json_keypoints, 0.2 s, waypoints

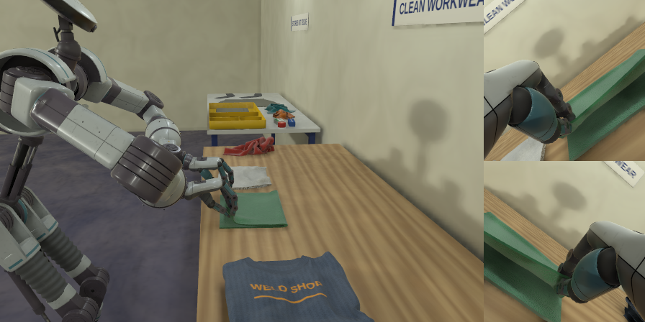R 609 -85 855, 60 -2 -80, 80 9 59, 0, tips 21 49 154, 31 64 155, 6 63 153. L 613 161 851, 60 -2 -80, -79 18 -59, 0, tips 20 -49 153, 32 -61 155, 6 -63 155. Base. Camera 542 -1377 1417, 8 95 -29, 100 -9 0
{"right": {"points": [537.2, -82.7, 950.8, 600.8, -85.5, 848.7, 616.8, -83.6, 860.5], "thumb": [20.8, 48.6, 153.7], "index": [31.0, 63.9, 155.3], "middle": [5.7, 62.6, 153.4]}, "left": {"points": [541.7, 164.0, 947.4, 605.3, 162.9, 845.2, 621.0, 159.2, 857.0], "thumb": [19.8, -49.1, 152.9], "index": [32.2, -61.1, 154.5], "middle": [6.4, -62.8, 154.8]}, "base": [0.0, 0.0, 0.000]}

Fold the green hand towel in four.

{"right": {"points": [532.4, -82.2, 944.3, 596.0, -85.0, 842.1, 612.0, -83.1, 854.0], "thumb": [24.5, 77.3, 141.6], "index": [28.5, 43.2, 146.1], "middle": [6.5, 55.6, 149.8]}, "left": {"points": [535.9, 164.6, 941.7, 599.6, 163.5, 839.6, 615.3, 159.8, 851.4], "thumb": [24.5, -75.1, 142.6], "index": [28.5, -43.5, 146.2], "middle": [6.6, -53.4, 150.5]}, "base": [0.0, 0.2, 0.000]}
